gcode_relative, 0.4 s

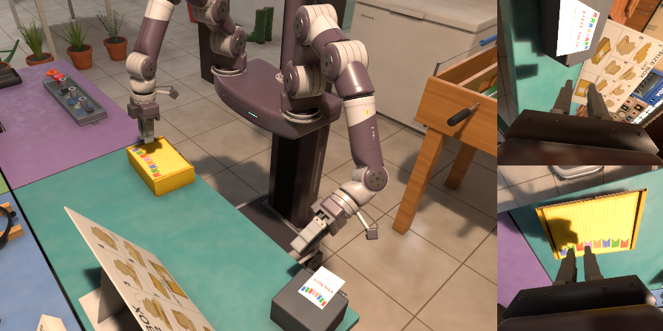R 457 -63 126, 9 -1 -100, 0 100 -1, 18. L 377 524 114, 86 -5 -50, 50 15 85, 30. Base. Camera 813 880 765, -49 -62 -61, -79 61 2

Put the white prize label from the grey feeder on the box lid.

T2 G91 G1 X-73.2 Y53.3 Z-2.8 A6.6 B-7.4 C4.4 S30.0
